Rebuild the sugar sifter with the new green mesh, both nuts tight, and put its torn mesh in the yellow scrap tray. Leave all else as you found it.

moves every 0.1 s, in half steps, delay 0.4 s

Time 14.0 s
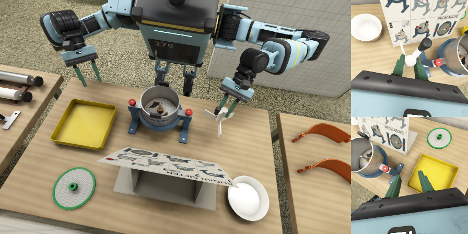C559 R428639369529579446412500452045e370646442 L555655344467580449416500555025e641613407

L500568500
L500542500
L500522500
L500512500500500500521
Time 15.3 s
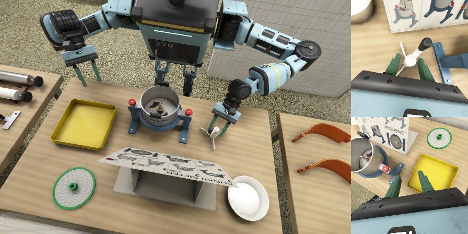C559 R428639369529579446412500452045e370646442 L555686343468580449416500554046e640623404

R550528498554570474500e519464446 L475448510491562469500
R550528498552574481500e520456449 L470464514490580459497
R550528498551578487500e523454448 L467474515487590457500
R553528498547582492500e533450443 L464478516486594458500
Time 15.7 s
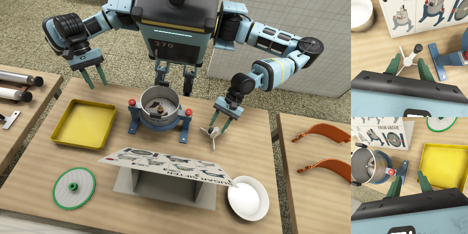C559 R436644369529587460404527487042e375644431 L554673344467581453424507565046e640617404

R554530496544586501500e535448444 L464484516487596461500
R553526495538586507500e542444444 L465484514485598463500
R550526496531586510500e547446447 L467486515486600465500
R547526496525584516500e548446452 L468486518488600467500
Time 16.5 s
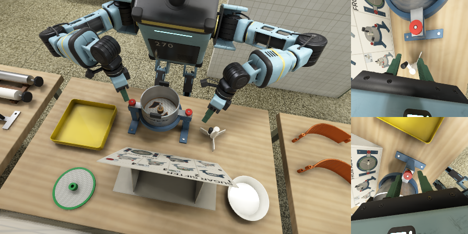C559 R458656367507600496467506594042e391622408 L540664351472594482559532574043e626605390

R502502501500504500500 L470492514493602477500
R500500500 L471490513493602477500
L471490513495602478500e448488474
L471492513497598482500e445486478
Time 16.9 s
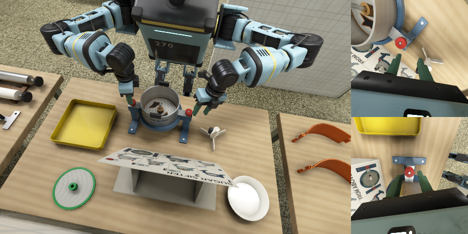C559 R462658367500600500490500600042e396617404 L533661354482598493598519508043e615601383

L478494510498580485500
L484494507500558488500
L491496504500536493500
L496500500499518497500
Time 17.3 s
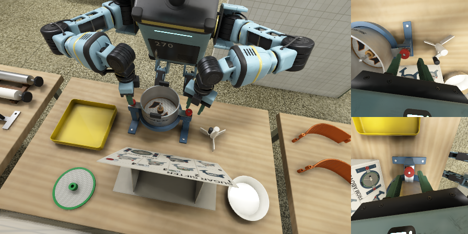C559 R462659367500600500491500600042e395617404 L526659356494600500578504437043e604600377

hold
L500500500
hold
hold
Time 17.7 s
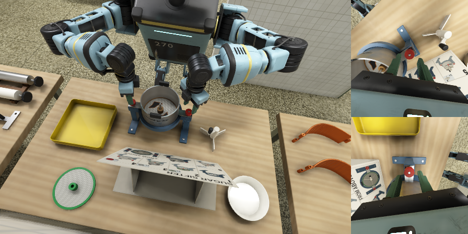C559 R462658367500600500491500600042e395617404 L524658357500600500555500417043e599599375

hold
R500512500500510500500 L500516500500508500500
R500526500500522500500 L500530500500518500500
R497534501502528501500 L499540502500522500500
R497532501500528500500 L500538500500520500500
R500524500500520500500 L500526500500514500500
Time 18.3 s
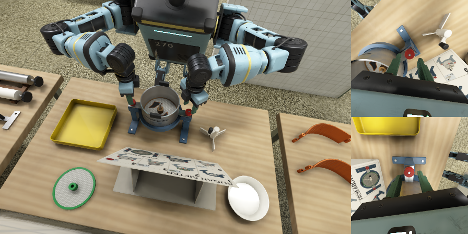C559 R462659367500600500492500600042e395618404 L524659357500600500555500416043e599600375

R500512500500512500475 L500512500500508500475
L500504500
hold
hold
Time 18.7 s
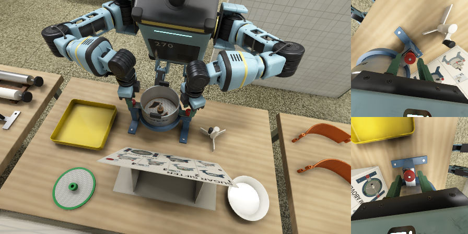C559 R462666367500600500512500599042e395621405 L524667357500600501541501409043e599604374

R499500502500494500500 L499500502500494500500
R499500502500466500500 L499500502500466500500e499492502
R499500502500434500500 L499500502500434500500
R499500502500408500500 L499500502500410500500e498484503
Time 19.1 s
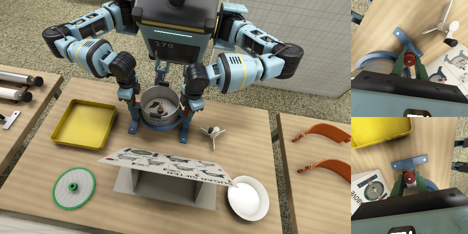C559 R462666367500600500515500599029e395621405 L524667357500600500539500408029e599605374

R499500502500392500500 L499500502502394501500
R501500503501386498500 L499500502502386501500e498486503
R501500503501384498500 L499500502501386503500
R500500504501384498500e499500502 L499500502501386503500e497484505
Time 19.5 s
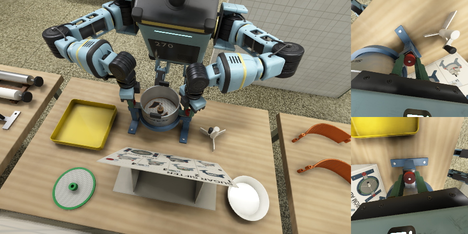C559 R462666367500600500482500598029e395622404 L524667357500600500568500427029e598602374

R498500503501384498500 L499500502501386503500
R498500503501384498500 L499500502501386503500e499480506
R497500505501384498500 L499500502501386503500
R497500505501384498500 L499500502501384503500
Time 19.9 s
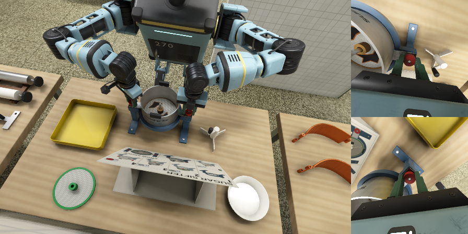C559 R462666366500600500414500552029e395622404 L524667357501600500600499502029e597599375

R497500505503384499500 L499500502501384503500e500482507
R495500504503384499500 L499500502501386503500
R495500504503384499500 L499500502499386502500
R495500504503386499500e497498501 L499500502499386502500e495476508
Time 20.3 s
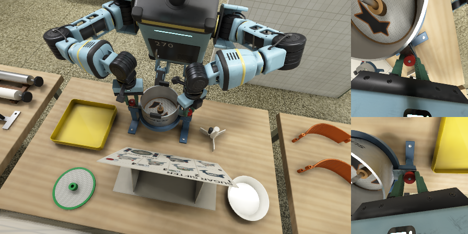C559 R462666366500600499405500469029e395623404 L524667357501600500564499577029e596595376

R495500504503386499500 L499500502499386502500
R493500503503384499500 L499500502499386502500e494474510
R494500501502384501500 L499500502500386500500
R494500501502386501500 L499500502502386501500e486472510
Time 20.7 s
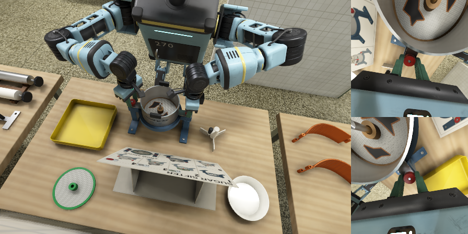C559 R462666367500600499462499407029e395624404 L524667357500600500483500599029e595591377

R494500501502386501500 L499500502502386501500
R494500501502384501500 L499500502502386501500
R496500500502384501500 L499500502501386503500
R496500500502384501500e500498500 L499500502501386503500e482470514
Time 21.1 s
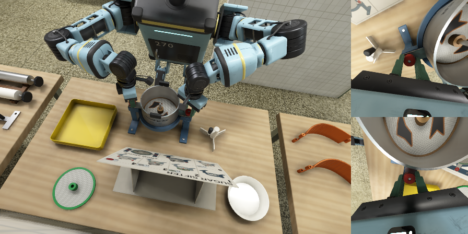C559 R462666367501600499545499411029e395625404 L524667357500600500414500552029e592585379

R496500500500386500500 L499500502501386503500
R496500500500386500500 L499500502501386503500
R497500498500386500500 L499500502501388503500
R498500499500398500500 L499500502501400503500e498494503
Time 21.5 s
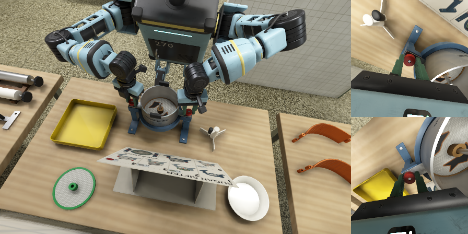C559 R462666367500600500597499476029e395625404 L524667357501600500405501469029e589579382

R498500499500418500500 L499500502501418503500e518520490
R498500499500452500500 L499500502499452502500
R498500499500482500500
L499500502499498502500e507506497
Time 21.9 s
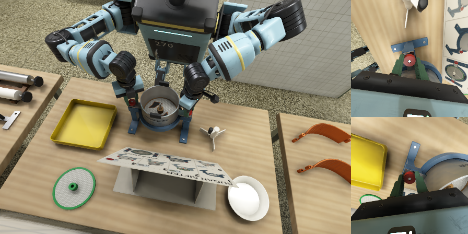C559 R462666367500600500583500556029e395626404 L524667357501600500460501409029e585575384

hold
hold
R500500500500502500510 L499500502500502500510
hold
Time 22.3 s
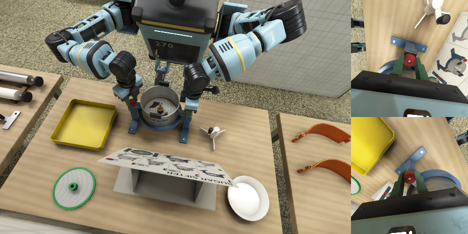C559 R462666367500600500562500579029e395626404 L524667357501600500488500401029e587577383

hold
R500500500
R500500500500504500500 L498500499499506502500
R500500500500532500500 L498500499500534500500e525536483
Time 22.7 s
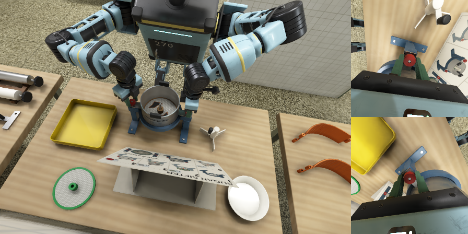C559 R462666367500600500562500578039e395626404 L524667358501600501489501401039e587577383

R500500500500566500500 L500500500500566500500e537560474
R500500500502592501500e500492500 L503502499500590500500
R500500500502606501500 L500500500498606499500
R500500500500614500500 L500500500498612499500
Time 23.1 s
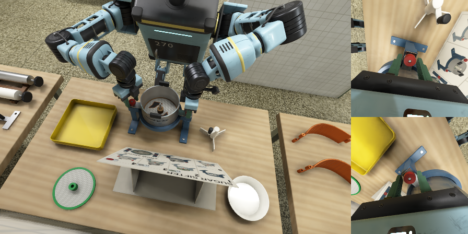C559 R462666367500600500566500575039e395626404 L524667358500600500483500401039e590580381

R499502502500614500500 L500502500498614499500
R500500500499614502500 L500500500500614500500
R500500500499614502500 L500500500500614500500e509522494
R500500500500614500500e500492500 L500500500498614499500
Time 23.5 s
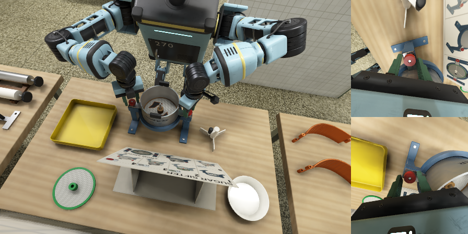C559 R462666367500600500599500514039e395625404 L524667357500600500423500436039e594589378

R500500500500614500500 L500500500498614499500
R500500500499616502500 L500500500498614499500
R500500500499614502500 L500500500498614499500e505516496
R500500500500614500500 L500500500498614499500
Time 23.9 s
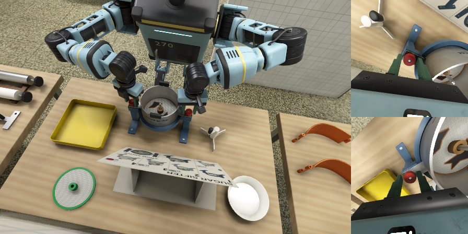C559 R462666367500600500576500435039e395625404 L524667357500600500401500516039e596594376

R500500500500614500500 L500500500499616497500
R500500500500614500500e499492502 L500500500501616498500e503516495
R500500500499614502500 L500500500500614500500
R500498500499614502500 L500502500500614500500
